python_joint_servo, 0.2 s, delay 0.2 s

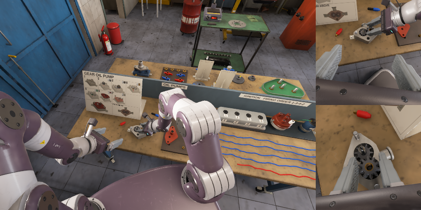R joints -4 44 63 67 132 40 6, 478 -56 63, 47 51 -72, 74 -68 0, 39. L joints 6 3 38 134 122 40 5, 358 95 283, 45 -51 -73, -75 -66 -1, 94. Torso joints 856. Base. Camera 14 -22 904, 58 -18 -79, -30 -95 0
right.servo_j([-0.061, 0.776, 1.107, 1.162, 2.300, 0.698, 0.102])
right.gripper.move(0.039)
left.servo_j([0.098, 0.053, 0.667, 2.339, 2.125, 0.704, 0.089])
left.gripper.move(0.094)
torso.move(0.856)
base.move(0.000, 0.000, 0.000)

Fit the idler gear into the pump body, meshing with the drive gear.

right.servo_j([-0.062, 0.784, 1.110, 1.153, 2.308, 0.700, 0.092])
right.gripper.move(0.029)
